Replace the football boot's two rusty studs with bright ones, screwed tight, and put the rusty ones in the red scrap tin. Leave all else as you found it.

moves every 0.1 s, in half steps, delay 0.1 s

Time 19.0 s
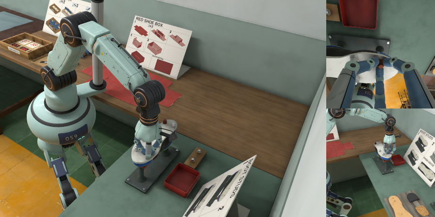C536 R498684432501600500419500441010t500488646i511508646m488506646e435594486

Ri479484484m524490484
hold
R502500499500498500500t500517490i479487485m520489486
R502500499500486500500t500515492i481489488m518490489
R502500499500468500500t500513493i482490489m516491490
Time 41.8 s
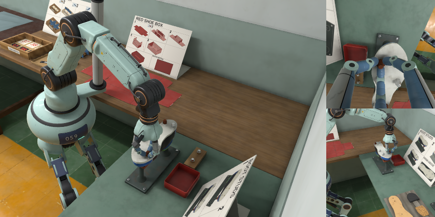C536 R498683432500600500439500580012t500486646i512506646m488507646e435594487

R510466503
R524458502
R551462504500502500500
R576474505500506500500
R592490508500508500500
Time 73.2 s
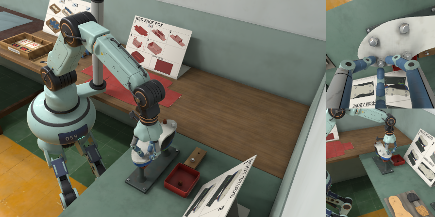C536 R498683432500600500596500530024t500480647i517510646m483510647e435594486

R500500500500398500500
R500500500500398500500
R500500500500398500500
R500502500500402500500
R500502500500420500500
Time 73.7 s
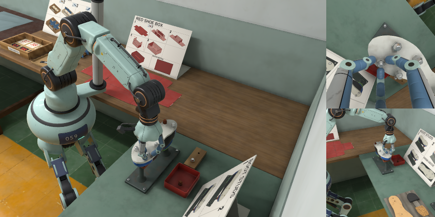C536 R498683432500600501529499596024t500480647i517510646m483510647e435594486

R500502500500442500500
R500500500500466500500
hold
hold
hold
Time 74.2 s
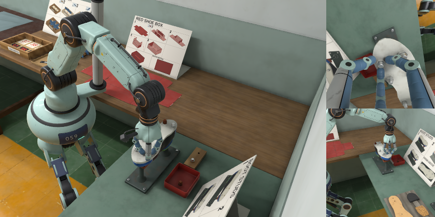C536 R498683432500600501492499600024t500480647i517510646m483510647e435594486

R500502500t500505500i496498500m504497500
R500502503500504500500
R500502503500510500500t500505500i496498500m505497500
R500502500500520500500t500505500i496498500m505498500
R500502500500552500500t500500499i496498500m505498500
R500502500500584500500t500502499i498499499m502499499
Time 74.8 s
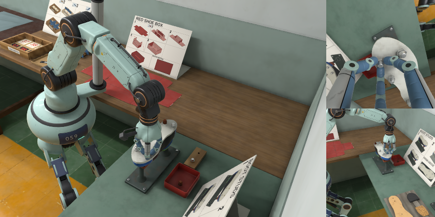C536 R498683432501600501505499600014t500485647i513508647m488508647e435594486

R500502500500598500500t500506497i493496496m506495496
R499504498500602500500t500511495i488495493m510492493
R499502498500600500500t500512494i486493492m513491491
R500500500500598500500t500511495m513491492
R500500500500598500500
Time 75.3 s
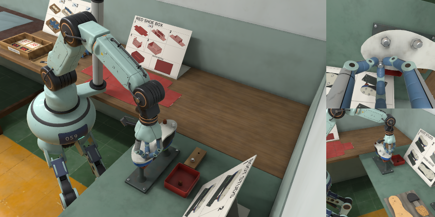C536 R498684432501600500583499556012t500486646i512507646m488507646e435594486

R500500500500596500500
R500500500500582500500
R500500500500560500500
R500500500500532500500
R498500501500510500500
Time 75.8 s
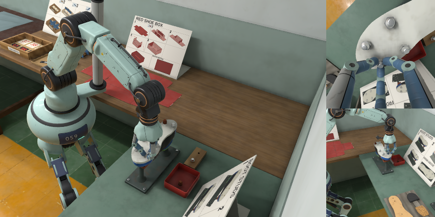C536 R498684432500600500599500487012t500486646i512507646m488507646e435594486

hold
hold
R500500500500506500500t500512494i485491490m515488490
R500502500500514500500t500517491i479487485m521485485
R500500500500522500500t500518490i478487484m522485484
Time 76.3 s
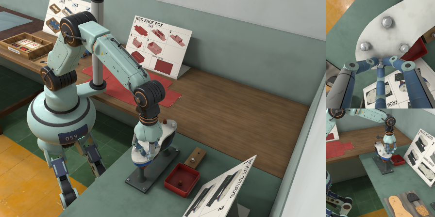C536 R498684432500600500598500482011t500486646i512507646m488507646e435594486

R500500500500528500500
R500500500500532500500m522485484
R500500500500534500500
R500500500502534499500
R500500500502534499500
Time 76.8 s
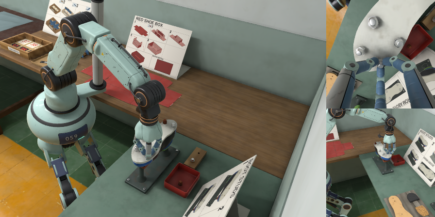C536 R498684432500600500589500455011t500487646i511507646m489507646e435594486

R500500500500534500500
R500500500500532500500
R500500500500532500500
R500500500500534500500
R500500500500534500500
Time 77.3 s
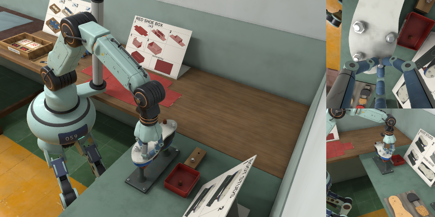C536 R498684432500600501571500429011t500487646i512506646m489507646e435594486

R500500500500532500500
R500500500500532500500
R500500500499534498500i477489485m520483484
R500500500499534498500
R501500502500534500500
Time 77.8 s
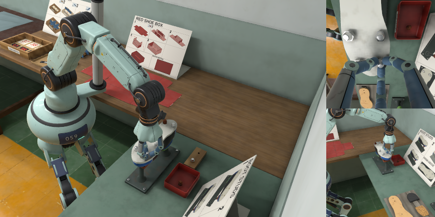C536 R498684432500600500546500411011t500487646i513506646m490508646e435594486

R501500502500534500500i475490484
R500500500500532500500
R500500500500520500500
Ri475491484m518481484
hold
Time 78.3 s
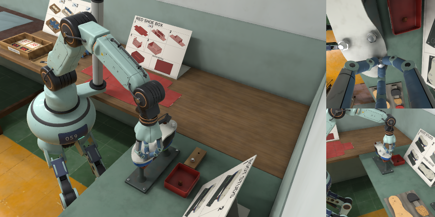C536 R498684432500600501523501403011t500486646i514505646m490508646e435594486

Ri474492484m518480484
Rt500514493i481492489m515487489
Rt500505498i493498497m505494497
R501498502t500499500i501500500m499500500
Rt500497500i502502500m497501500
R503494500t500495500i504502500m496502500
R500478500
R500464503500502500500i502501500
R506456521500512500500i500502500m497500500
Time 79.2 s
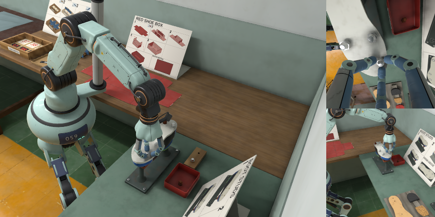C536 R498681432500600501523500403021t500481647i518507646m487511646e435594487

R514458545500522500500t500499500m497500500
R521470567500530500500i500502500m497499500
R526484583500536500500
R529494591500538500500i500501500
R529500591500538500500
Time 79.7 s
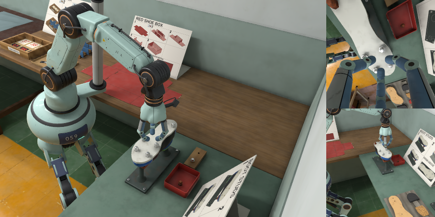C536 R502672446500600500501500400024t500480647i518509646m483510646e432589494

R528502589500538500500i500501500
R528500589502538499500
R525500582502538499500
R522502571500538500500
R517500555500534500500
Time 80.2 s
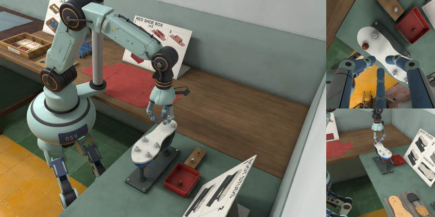C536 R509672470500600499465500406024t500480647i518510646m483510646e432585502

R513500540502526499500
R507500520502514499500
hold
R500500500
hold
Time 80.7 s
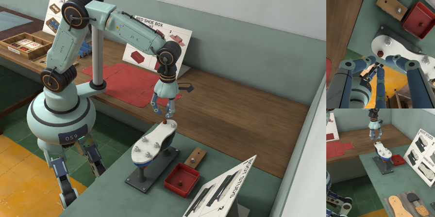C536 R512673479500600500447500415025t500480647i518510646m483510646e433585505

R500502500
R500510500
R501522502
R503530500
R502532499
R500530500500498500500
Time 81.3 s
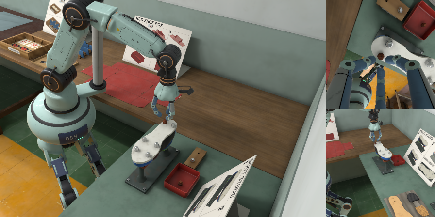C536 R512677480500600500448500415025t500480647i518510646m483510646e434585504

R500524500
R500520500
R500514500
R500510500
R500506500
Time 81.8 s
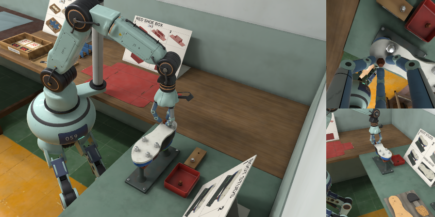C536 R512683480500600500448500414025t500480647i518510646m483510646e436587504

R500504500
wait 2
R497502500t500504500i496498500m504498500
R497500500
Rt500504500i496498500m504498500
R500500500500498500500t500504500i496498500m499500500
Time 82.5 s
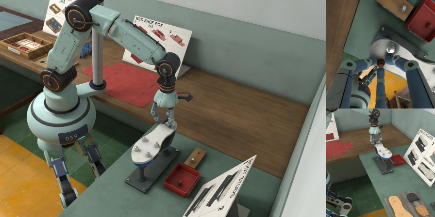C536 R512683480500600500448500414019t500483646i515509646m484509647e436587504

Rt500504500i496498500
Rt500502499i496498498m505497498
R500502500500496500500t500508495i489493493m514492493
R500502500500492500500t500514492i482488488m520489488
R500500500500486500500t500512493i485490490m515492491
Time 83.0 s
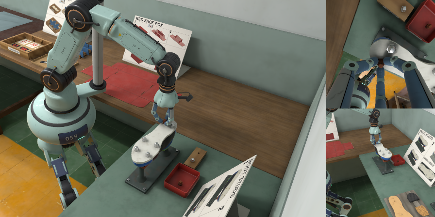C536 R512684480500600500450500413012t500486646i512508646m488507645e436587504

R500500500500478500500t500511494m514493492
R500500500500474500500
R500500500500474500500i486489491
R500498500500472500500t500513493i485487489m517493490
R498500501500468500500t500515492i484485488m520492489
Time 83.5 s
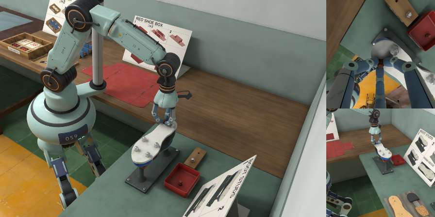C536 R512684480500600500468500405011t500486645i511509645m488505645e436587504

R498500501500466500500t500517491i482483486m523492486
R498500501501462502500i483483486
R498500501501458502500i484482486m523493486
R498500501500458500500
R498500501500474500500
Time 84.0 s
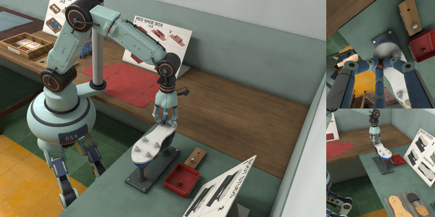C536 R512684480500600500501500400010t500487645i509509645m487504645e436587504

hold
R500500500500498500500
hold
hold
R501500502500486500500t500511495i487489492m513494493
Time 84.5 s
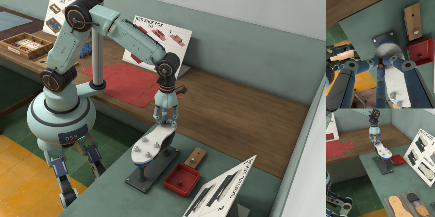C536 R512684479500600500513500401010t500487645i513506645m490507645e436587504

R502500503500466500500t500510495m512494494
R502500503500448500500m512494493
R501500502500432500500t500511494i486489491m513493492
R501500502501414502500
R502500503501404502500t500510495i488489492m512494493
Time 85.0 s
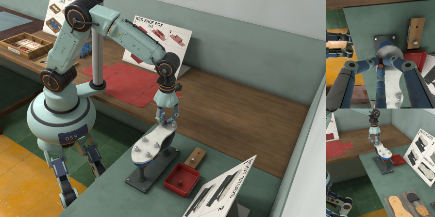C536 R512683479500600500548500412011t500487646i513507646m489507645e436587504

R502500503500398500500t500509495i489489492
R501500502500400500500m511494493
R500500503500398500500i489490493m511494494
R500500503500396500500
R500500503500398500500
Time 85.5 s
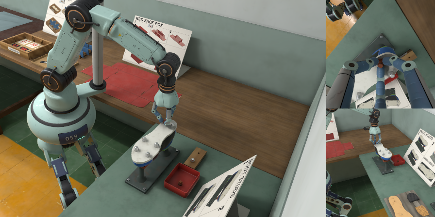C536 R512683479501600500599499486011t500486646i512506646m489506645e436587504

R500500503500400503500i490491493m511495494
R500500503500398503500
R500500503500398500500
R500500503500398500500t500509496
R498498501500398500500
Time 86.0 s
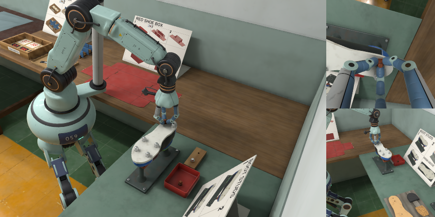C536 R513683480500600500568500573011t500486646i512506645m489506645e436587504

R498500501500396500500
R498500501498398501500
R498498501498400501500
R500500500501398502500
R500500500501400502500
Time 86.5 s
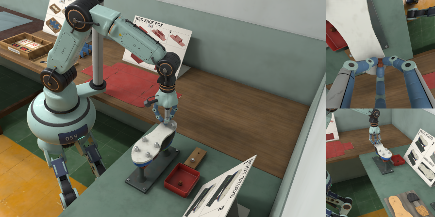C536 R513683480500600500479500598011t500485646i513506645m489506645e436587504

R500500500500402500500t500510495i490492494m509495495
R500500500500420500500
R500500500500440500500
R500500500500468500500
R500500500499488498500t500507497i493494496m505498498
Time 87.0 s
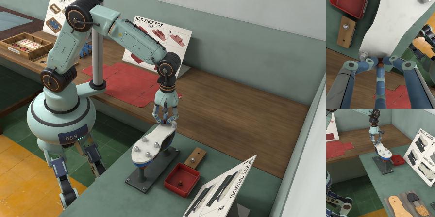C536 R512683480500600500415500553011t500486646i513506646m489506645e436587504

hold
hold
R500500497500504500500t500505497i495495497m504498498
R500500497500508500500t500502499i498498499m501499499
R500498497500518500500t500499500i501500500m499500500
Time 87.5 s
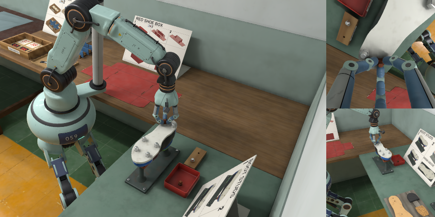C536 R512683480501600500413501549012t500486646i513506646m489506645e436587504

R500496497500534500500t500496500i503502500m498501500
R500496500500564500500i503502500m498501500
R500498500500592500500
R500498500500604500500
R500500500500606500500
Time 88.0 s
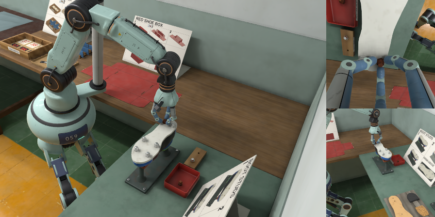C536 R512682479500600500445500584019t500482646i516508646m486508646e436587504

R500500500500608500500m499501500
R500500500500608500500t500499500i501501500m498501500
R502500499502606499500t500499501m497501501
R500500500500604497500t500499501m498501501
R500500500500606500500t500499501
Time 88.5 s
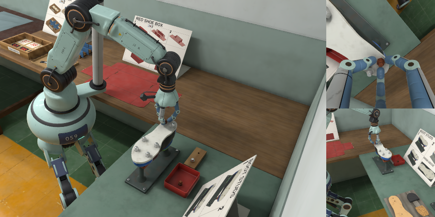C536 R512682479500600500542500591022t500481646i517509646m484509646e436587504

R500500500500608500500i500501500m499501500
R500500500500604500500
R500500500500604500500
R500500500500608500500
R500500500500606500500
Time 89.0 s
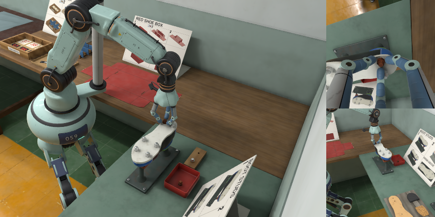C536 R512682479500600500599500513024t500480647i517510646m483510646e436587504

R500500500500604497500
R500500500500604497500
R500500500500604500500
R500500500500606500500
R500500500500604500500
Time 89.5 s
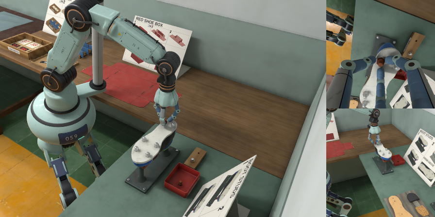C536 R512682479500600500564500423024t500480647i517510646m483510646e436587504

R500500500500606500500
R500500500500608500500
R500500500499608498500
R500502500499606498500
R500504500502602499500
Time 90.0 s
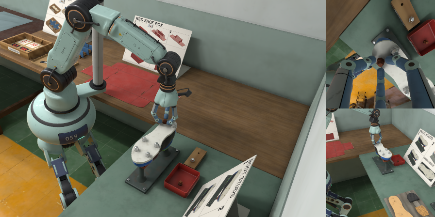C536 R512682479500600500470500405024t500480647i517510646m483510646e436587504

R500504500502584499500
R500504500500560500500
R500502500498534501500
hold
hold
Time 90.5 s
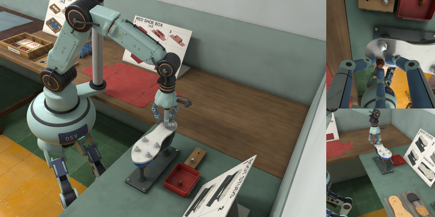C536 R512683479500600500417500445024t500480647i517510646m483510646e436587503

hold
R501500502t500506500i497498501m504498500
R500500503500498500500
R500500503500490500500t500506500i496498500m504498500
R500500500500478500500t500506500i495497500m504497500
R500500500500444500500t500501499i495497499m504497500
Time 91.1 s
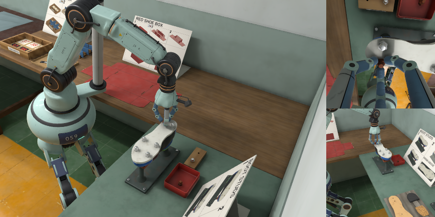C536 R512683480500600500418500443016t500485647i515508647m486508647e436587504

R500500500500410500500t500502499i499499499m501500500
R500500500500394500500t500506497i494496496m506497497
R500500500500392500500t500511495i489493493m511495493
R500500500501392502500t500513494i486491492m515492491
R500500500501394502500
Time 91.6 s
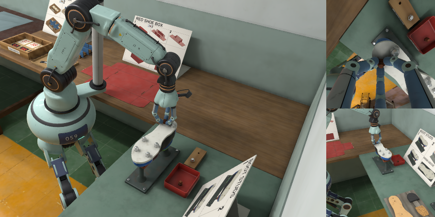C536 R513683480500600500484500401012t500487647i512508646m487507647e436587504

R502498499500394500500m514493492
R502498499500392500500
R502498499500390500500i488491493
R502498499500392500500
R502498499500390500500
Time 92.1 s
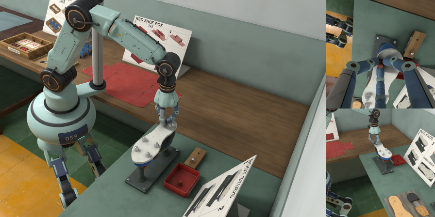C536 R512683480500600500575500434011t500487647i512508646m487507646e436587504

R502500499500390500500
R503498500500394500500
R503498500500392500500
R501500502500392500500
R501498502498394501500
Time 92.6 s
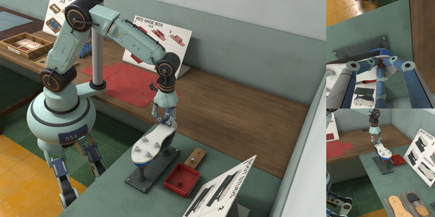C536 R512683479500600500595500531011t500487647i512507646m488507646e436587504

R501498502498392501500
R501498502500390500500
R501498502500394500500
R501498502500392500500
R501498502500390500500
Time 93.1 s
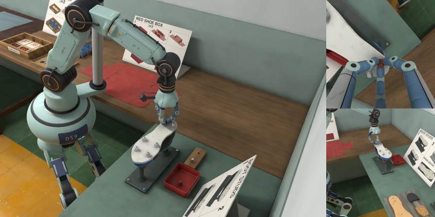C536 R512683479500600500524500597011t500487647i512507646m488507646e436587504

R500498503500392500500
R500498503500390500500
R500498503498396501500
R500498503498414501500
R500498503501438502500
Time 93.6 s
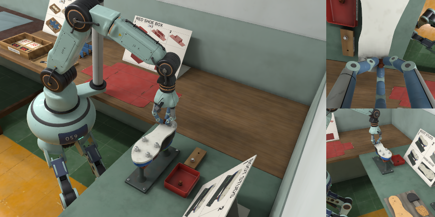C536 R513683479500600500430500572011t500487647i512507647m488507646e436587504

R498498501501466502500
hold
hold
Rt500509496i490494495m510495495
R498498501500506500500t500503498i497498498m503498498
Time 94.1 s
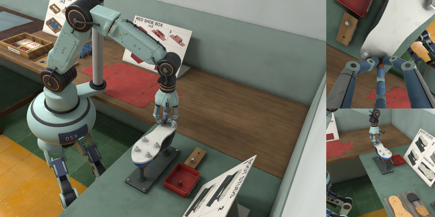C536 R513683480500600500412500548011t500487647i513507647m488507646e436587504

R498498501500520500500t500499500i501501500m499501500
R498496501500536500500t500497500i503502500m497502500
R499496498500566500500t500496500i504503500m496503500
R499496498499592498500t500494499i504503500m495503500
R500498500499604498500i502502500m497501500
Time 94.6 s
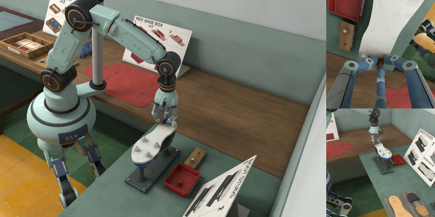C536 R512682480500600500430500571018t500483647i516508647m486509646e436587504

R501500502502608499500t500498500
R500500500502606499500
R500500500500606500500t500501500
R500500500500606500500
R500500500500606500500
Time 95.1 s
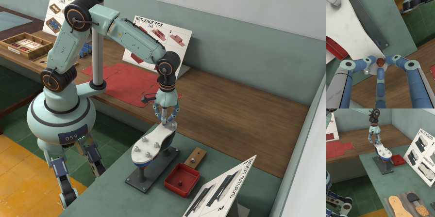C536 R512682480500600500522500598024t500479647i517510647m483510646e435586504

R500500500500606500500
R500500500500606500500
R500500500500606500500
R502500499500606500500
R502500499499606498500
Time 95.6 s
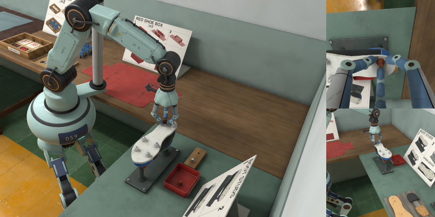C536 R512682480500600500594500533024t500480647i517510647m483510646e436587504

R500500500499608498500
R498500501502604499500
R500500500502604499500
R500500500500608500500
R500500500500608500500
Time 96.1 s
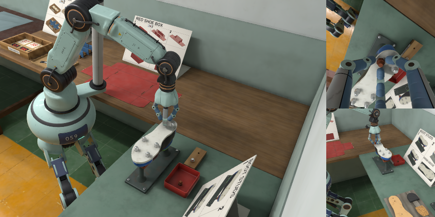C536 R512682480500600500579500439024t500480647i517510647m483510646e436587504

R500500500499608498500
R500500500499606498500
R500500500500604500500
R500500500502604499500
R500502500500604497500
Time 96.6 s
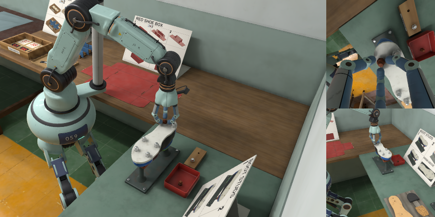C536 R512682480500600500489500401024t500480647i517510647m483510646e436587504

R500504500500602500500
R500504500500586500500
R500504500500562500500
R500502500500534500500
hold
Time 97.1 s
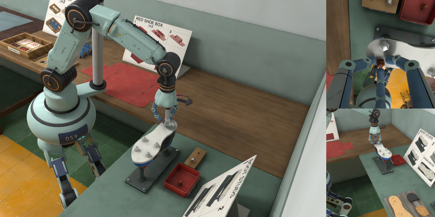C536 R512683480500600500419500441024t500480647i517510647m483510646e436587504

R500500500
hold
Rt500505500i495497500m504498501
hold
R500500500500498500500t500505500i495497500m504498500
R500500500500490500500t500505500i495497500m505497500
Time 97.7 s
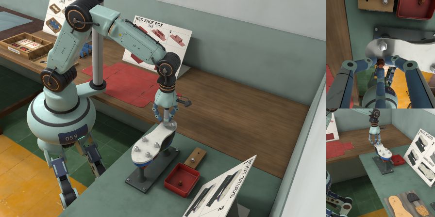C536 R512683480500600500416500445018t500483647i514509647m485509647e436587504

R500500500500478500500t500503500i499499500m505497500
R498500501500444500500t500503499i496498498m503498498
R498502501500410500500t500506496i491494494m508496494
R500502500500396500500t500510494i487491492m512494492
R500500500498394501500t500511494i485491491m514492492
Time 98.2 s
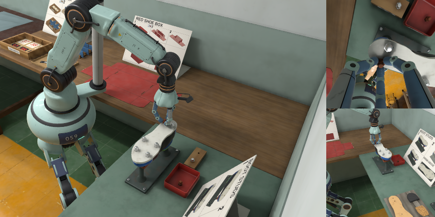C536 R512683480500600500446500416013t500486647i512508647m487507647e436587504

R500498500498392501500i486491492
R500498500501392502500m513493493
R500498500501394502500
R500498500500394500500
R500498500500394500500
